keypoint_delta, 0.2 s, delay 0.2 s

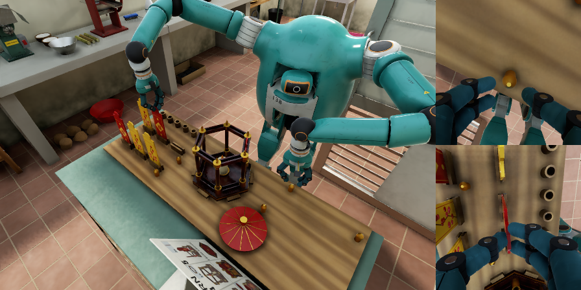R -269 572 810, 5 100 6, 66 -8 75, 0, tips 0 -8 145, 12 7 146, -12 8 146. L 253 697 529, 7 100 -1, -95 7 29, 29, tips 0 24 145, 12 -22 146, -12 -22 147. Base. Camera 776, -2 70 71, 100 2 0

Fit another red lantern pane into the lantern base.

R504435495496501497502501504t500515492i500487495m500488495 L500500500496500501504500499t500499500i500500500m500500500
